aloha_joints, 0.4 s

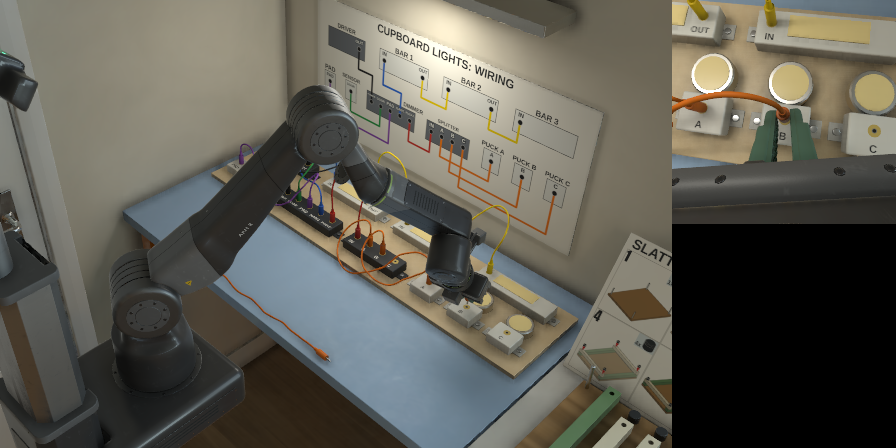R joints 31 54 73 43 33 -74, 630 -300 79, 55 10 -83, 18 -98 0, 12. Torso joints 503. Camera -469 -955 1233, 57 54 -61, 69 -72 1
[0.537, 0.938, 1.282, 0.746, 0.577, -1.285, 0.11, 0.503]

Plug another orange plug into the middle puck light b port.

[0.537, 0.951, 1.280, 0.756, 0.570, -1.297, 0.00, 0.503]
